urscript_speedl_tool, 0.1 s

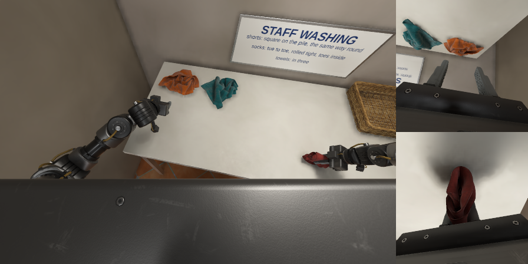R 625 777 232, -32 93 17, -33 6 -94, 16. L -167 574 448, 11 65 75, -98 -6 19, 57. Base. Head 0 63. Camera 818, 0 89 45, 100 0 0

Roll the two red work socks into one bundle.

speedl(in_tool([0.001, -0.049, 0.024, 0.00, 0.00, 0.00]), a=5) # right
rq_move(236) # right
speedl(in_tool([0.054, 0.038, -0.025, -0.15, 0.29, -0.29]), a=5) # left
rq_move(123) # left
set_base([0.000, 0.000, 0.00])
set_head([0.00, 0.00])
